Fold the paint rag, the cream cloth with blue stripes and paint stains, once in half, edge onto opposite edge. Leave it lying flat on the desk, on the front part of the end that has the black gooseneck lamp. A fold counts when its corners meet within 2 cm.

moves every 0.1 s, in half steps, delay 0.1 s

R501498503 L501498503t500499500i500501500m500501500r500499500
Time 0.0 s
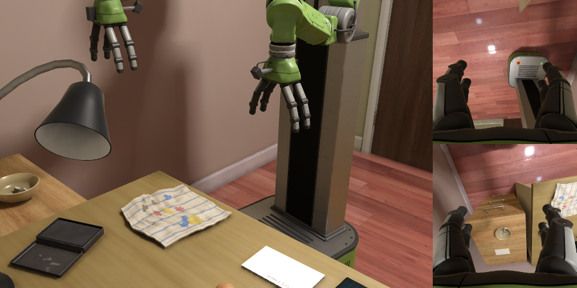C524 R436571535500600500561500421126t518426647i518574647m482574647r482426647e480527595 L538600513500600500439500579126t518574647i518426647m482426647r482574647e582556574

L496496499t500494500i500506500m500506500r500494500
L487490495t500488500i500512500m500512500r500488500
L470480484497500501500t500489500i500511500m500511500r500489500
L452472473497498503500t500491500i500511500m500511500r500489500
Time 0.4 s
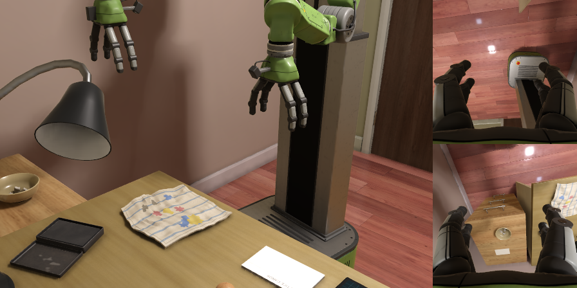C524 R436570535500600500561500421126t518426647i518574647m482574647r482426647e480527595 L535598512500600500439500579110t518563647i518437647m482437647r482563647e580555572

L438464466496498505500t500494500i500511500m500511500r500489500
L426454459496498505500t500495500i500511500m500511500r500489500
L419450454496498505500t500495500i500511500m500511500r500489500
L415448453495498507500t500493500i500511500m500511500r500489500
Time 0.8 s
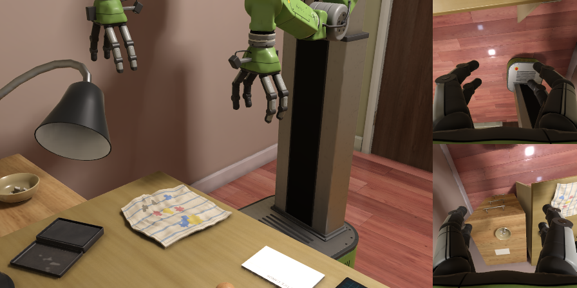C524 R435570535500600500561500421126t518426647i518574647m482574647r482426647e480527595 L520590503497600498438500578089t518555647i518450647m482450647r482550647e571550561

L413448452495498507500t500492500i500511500m500511500r500489500
L413446452495498507500t500492500i500511500m500511500r500489500
L413448452495498507500t500491500i500512500m500512500r500488500
L414448450493498506500t500491500i500512500m500512500r500488500
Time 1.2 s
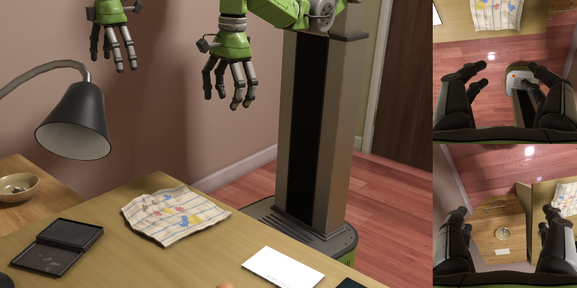C524 R435570535500600500561500421126t518426647i518574647m482574647r482426647e480527595 L502580493494600495437500577065t518545647i518464647m482464647r482536647e558542549

L413448452493498506500t500492500i500506500m500506500r500494500
L415448453493498506500t500489500i500506500m500506500r500494500
L415448453495498507500t500488500
Re497496497 L417448454495498507500t500496499i500508498m500508498r500492498e434454449
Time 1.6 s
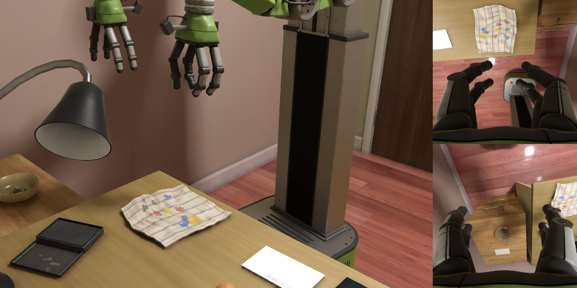C524 R435571535500600500561500421126t518426647i518574647m482574647r482426647e480528595 L484570483491599492435500576044t518532647i518472647m482472647r482528647e544532538

L424452457495498507500t500486496i500523493m500523493r500477493e440456456
Re497496497 L433458462493498506500t500497499i500503499m500503499r500497499e448458463
Re497494497 L449466472t500489498i500509498m500509498r500491498e459464472
L466478483497498503500t500503502i500488503m500488503r500512503
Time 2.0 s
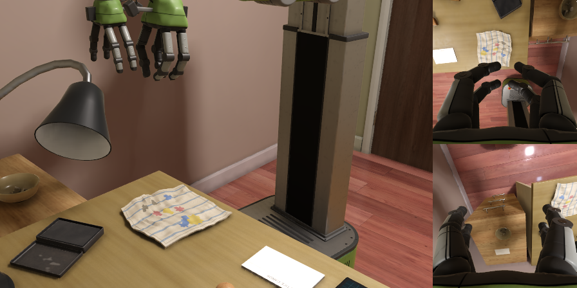C524 R435570535500600500561500421126t518426647i518574647m482574647r482426647e480527595 L470561475488599489434500576023t518523645i518484644m482484644r482517644e533523530

L484488492
L494494498
Li500496501m500496501r500504501
hold
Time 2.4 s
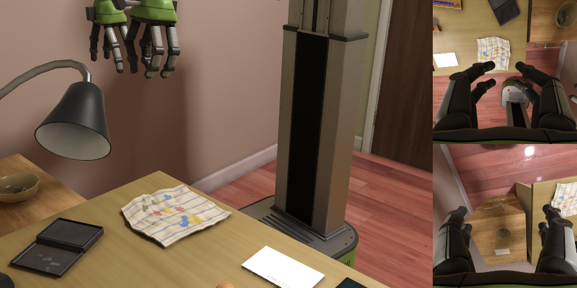C524 R435570535500600500561500421126t518426647i518574647m482574647r482426647e480527595 L467560473487599489434500575035t518526647i518475646m482475646r482525646e531521529

hold
hold
hold
L502498505
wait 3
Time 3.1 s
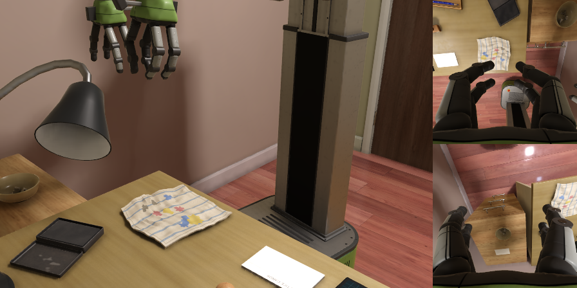C524 R435570535500600500561500421126t518426647i518574647m482574647r482426647e480527595 L468560474487599489434500575036t518526647i518474647m482474647r482526647e531521529

hold
R500504504 L501504503
R500514504e498516499 L501512503e498514499
R503524503e497530497 L503524503e499526497
R503534503e497538497 L501534503e499538497
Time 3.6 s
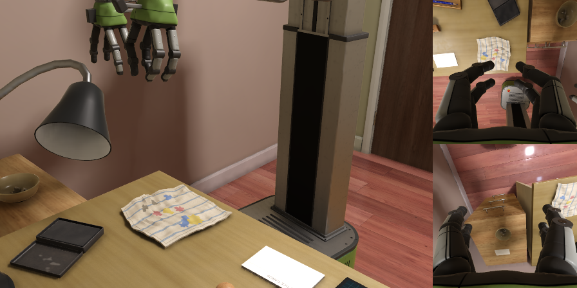C524 R436574535500600500561500421126t518426647i518574647m482574647r482426647e480530595 L468563474487599489434500575036t518526647i518474647m482474647r482526647e532524529

R501540503e498540499 L501540503e497544497
R501550503e496550499 L501550503e496552499
R501558503e496556499 L501558503e498556499
R501562503e498556499 L501562503e500556500
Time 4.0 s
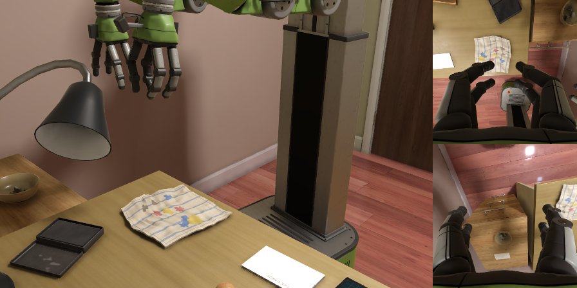C524 R436584535500600500561500421126t518426647i518574647m482574647r482426647e480541595 L468573473487599489434500575036t518526647i518474647m482474647r482526647e531534529

R501556503e498552499 L501556503e500552500
R501548503e498550499 L501548503e498548499
R501544503e496546499 L501544503e498546499
R500544504e498544499 L503544503e498546499
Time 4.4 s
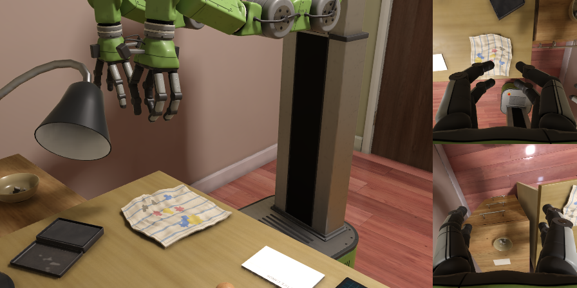C524 R435595535500600500561500421126t518426647i518574647m482574647r482426647e480551595 L467585473487599489434500575036t518526647i518474647m482474647r482526647e532545530

R500542504e498542499 L501542503e498544499
R503542503e498544499 L501542503e498542499
R503544503e499544497 L501542503e498542499
R501542503e499542497 L501542503e498544499
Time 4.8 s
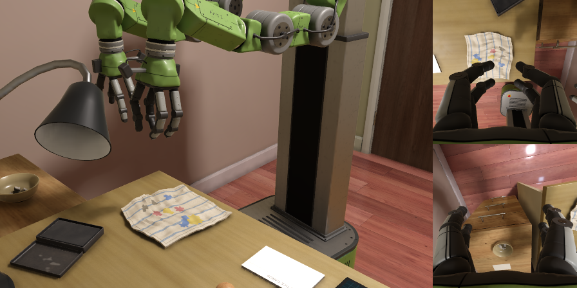C524 R436603535500600500561500421126t518426647i518574647m482574647r482426647e480558595 L468593474487599489434500575036t518526647i518474647m482474647r482526647e532552530

R501542503e496542499 L501540503e499544497
R501542503e496542499 L501540503e498544499
R501542503e498542499 L501542503e498542499
R501540503e498540499 L501540503e498542499
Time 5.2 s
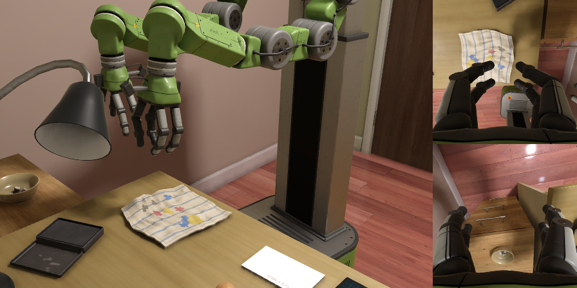C524 R435613535500600500561500421126t518426647i518574647m482574647r482426647e480570595 L468603474487599489434500575036t518526647i518474647m482474647r482526647e532563530

R501538503e498540499 L501538503e498540499
R501540503e498540499 L501538503e498540499
R501538503e498540499 L501540503e498540499
R501540503e498540499 L501542503e498542499
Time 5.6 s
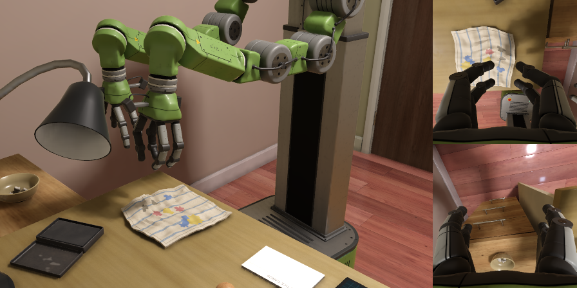C524 R435622535500600500561500421126t518426647i518574647m482574647r482426647e480578595 L468611474487599489434500575036t518526647i518474647m482474647r482526647e532572530

R501540503e498542499 L501540503e498542499
R501536503e498540499 L501536503e499540497
R501528503e497534497 L501526503e497534497
R501516503e497520497 L501516503e497522497
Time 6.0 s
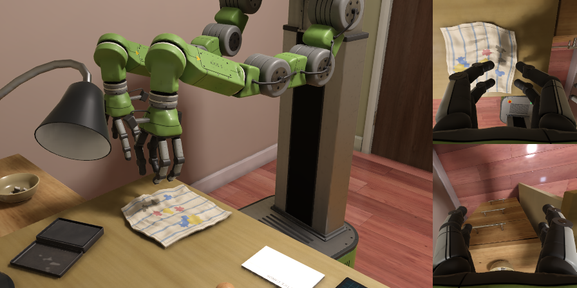C524 R435630535500600500561500421126t518426647i518574647m482574647r482426647e480586595 L468619474487599489434500575036t518526647i518474647m482474647r482526647e531580529

Le497510497
hold
hold
hold
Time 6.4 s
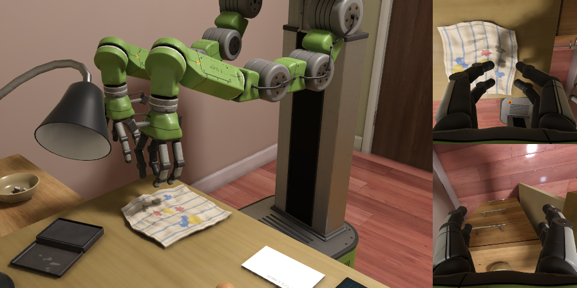C524 R435630535500600500561500421126t518426647i518574647m482574647r482426647e480587595 L468620474487599489434500575036t518526647i518474647m482474647r482526647e531581529

hold
L496518511503500497500
L491538518507500492500
L491554518509500488500
L494552511508500490500
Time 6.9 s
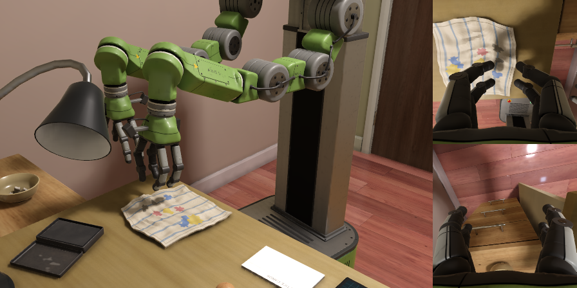C524 R435630535500600500561500421126t518426647i518574647m482574647r482426647e480587595 L466625476491599492434500575036t518526647i518474647m482474647r482526647e529581529

L498542506
L501526503503500499500
L501514503
L501508503
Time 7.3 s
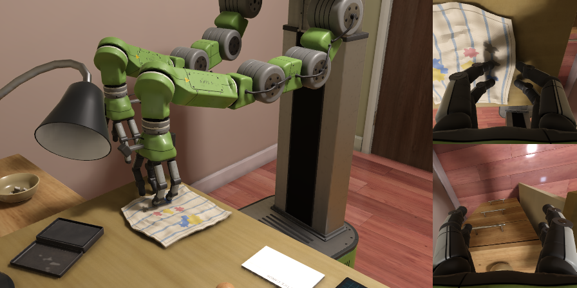C524 R435630535500600500561500421126t518426647i518574647m482574647r482426647e480587595 L466633476495600495434500575036t518526647i518474647m482474646r482526647e528582528

L501508503
hold
hold
L503508499t500495500i500505500m500504500r500495500
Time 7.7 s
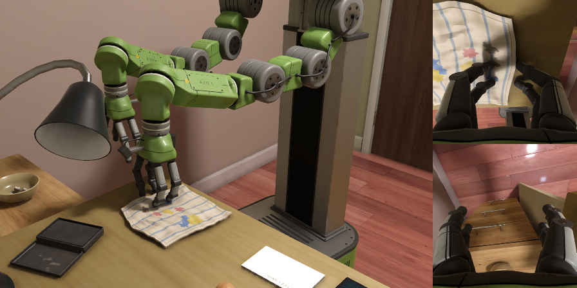C524 R436630535500600500561500421126t518426647i518574647m482574647r482426647e480587595 L466633476495600495434500575036t518526647i518474647m482474646r482526646e528582528

L504506495500498500500
L505506493t500495500i500505500m500504501
L505506493t500495500i500505500m500504501r500495500
L505506493t500495500i500505500m500503501
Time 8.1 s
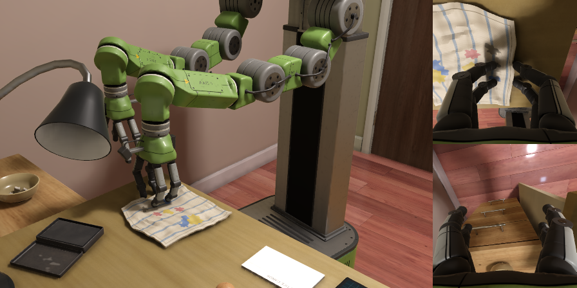C524 R435630535500600500561500421126t518426647i518574647m482574647r482426647e480587595 L466633475495600495433500575026t518520647i518479647m482479646r482523646e528581528

L505506493t500495500i500505500m500504501r500496500
L505506493t500495500i500505500m500504501r500496501
L505506493t500495500i500505500m500504501r500496501
L505506493t500495500i500505500m500504501r500495500
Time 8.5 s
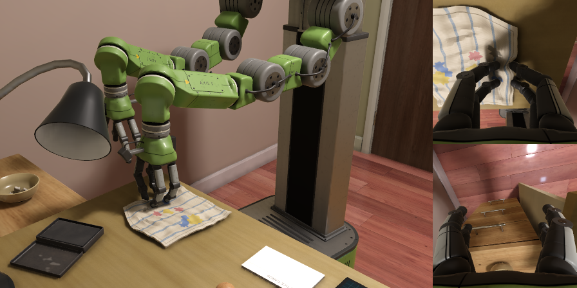C524 R435630535500600500561500421126t518426647i518574647m482574647r482426647e480587595 L466633473495600496433500575012t518513647i518486647m482486646r482518647e528580526

L505506491t500495500i500505500m500504500r500494500
L505506491t500495500i500505500m500504500
L505506493t500495500i500505500m500504501r500495500
L506506496t500495500i500506500m500504501r500495500
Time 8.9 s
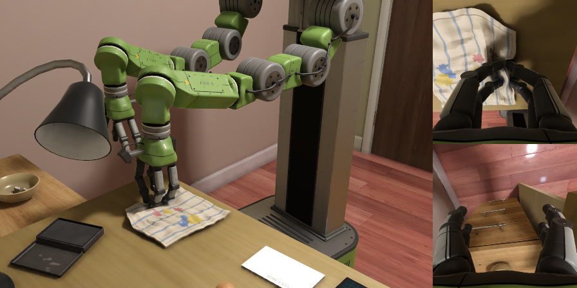C524 R435630535500600500561500421126t518426647i518574647m482574647r482426647e480587595 L467633472495600496433500574001t518507647i518490647m482492646r482513646e528580525

L504504500t500494499i500506499m500504500r500495500
L504494501500502504500t500493499i500508499m500504500r500495500
L504482500503502508500t500497499i500503499m500504501r500495500
L508462495508502514500m500505500r500494499
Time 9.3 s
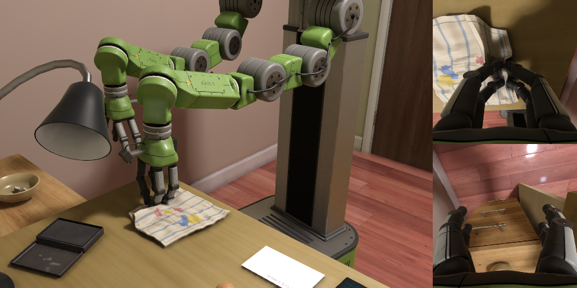C524 R435631535500600500561500421126t518426647i518574647m482574647r482426647e480587595 L467632471492600497434497575000t518507649i518491649m482494647r482511648e529580525

L514444490508502518500m500506499r500492499
L522442482510502519500r500491498
L529450475512502519500t500490496i500513495m500512495r500488495
L534460466512502519500t500478488i500530483m500530482r500471483
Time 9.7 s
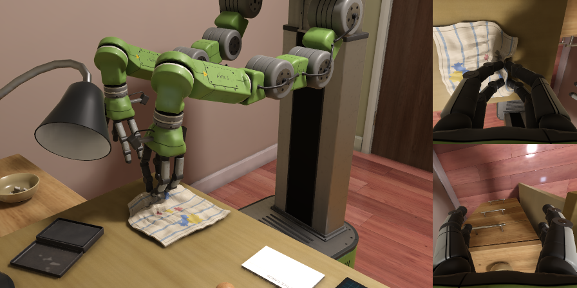C524 R436630535500600500561500421126t518426647i518574647m482574647r482426647e480587595 L470621467480598504436484575000t518507648i518491648m482494649r482510649e534576521

L538472463510502519500t500468478i500543468m500543466r500457467
L532482467507502515500t500465475i500547462m500546460r500453462
L524490477507502511500i500547463m500546461r500454463
L514496490
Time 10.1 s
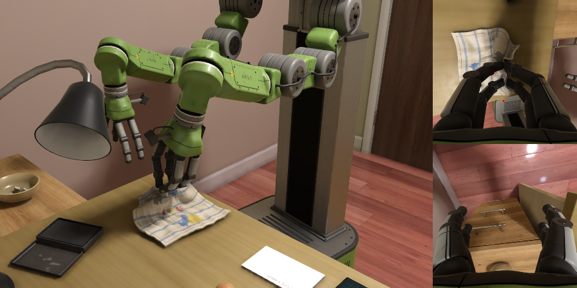C524 R436630535500600500561500421126t518426647i518574647m482574647r482426647e480587595 L475617461469595509439473575000t518504647i518492647m482495648r482508647e539575517

Lt500469478
Lr500456465
hold
hold
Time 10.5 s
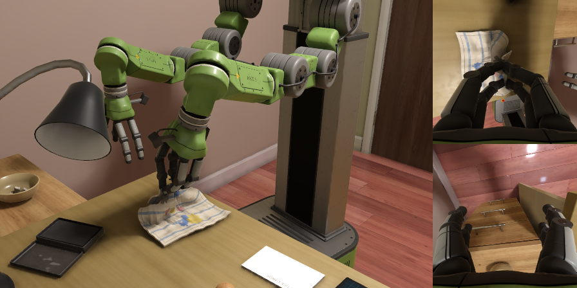C524 R435631535500600500561500421126t518426647i518574647m482574647r482426647e480587595 L477617460469594511440472575000t518503646i518492647m482496647r482507647e540574515

hold
hold
L499498504
hold
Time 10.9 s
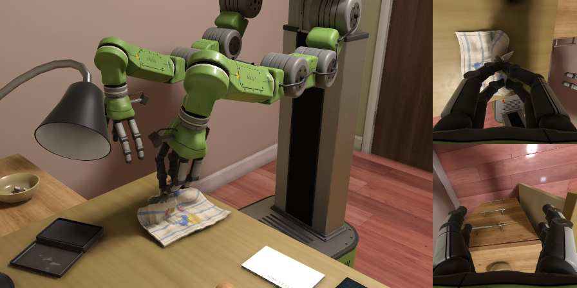C524 R435631535500600500561500421126t518426647i518574647m482574647r482426647e480587595 L477617460469594511440472575000t518503646i518492647m482496647r482507647e540574515

hold
hold
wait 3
L512500496502502505500
L524502488506504513500e521510484
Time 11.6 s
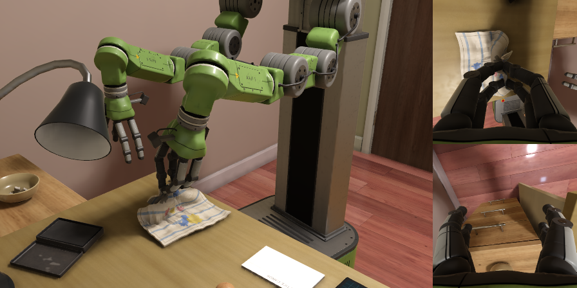C524 R435631535500600500561500421126t518426647i518574647m482574647r482426647e480587595 L477617460468594511441471575000t518503646i518492647m482496647r482507647e541574515

L536506477512506519500e534512472
L545512470514506525500
L549520467515508527500
L545530470515508529500
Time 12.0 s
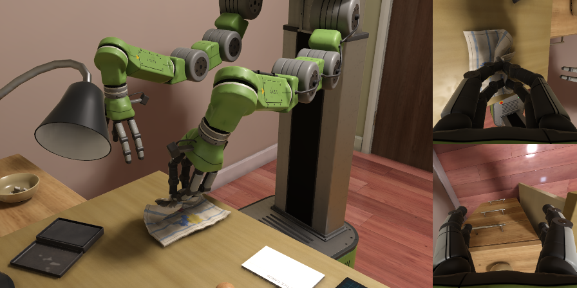C524 R435631535500600500561500421126t518426647i518574647m482574647r482426647e480588595 L485620454454586522450455574000t518502646i518492648m482496647r482507647e549576509

L536540477517508530500m500545462
L528548483515508527500
L516542491513506522500r500457466
L509530499507504515500
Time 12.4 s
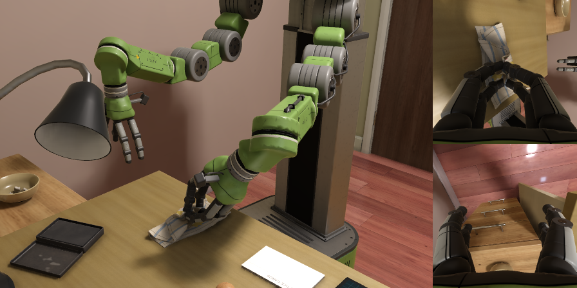C524 R435631535500600500561500421126t518426647i518574647m482574647r482426647e480588595 L490628450441573534464439570000t518502646i518492648m482496647r482507646e555577501

L505514504503502510500
L502504505
L500498504
hold
